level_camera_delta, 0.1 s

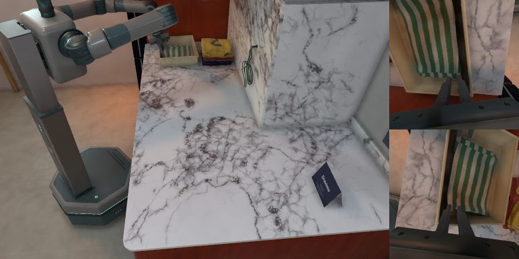R -190 895 1749, 25 95 15, 96 -27 11, 19. L -218 895 1977, 25 95 17, -96 27 -11, 19. Base. Camera 959, 0 66 75, 100 1 0

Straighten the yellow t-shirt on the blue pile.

R494473499500500502500 L495474498500500501500 B500500500
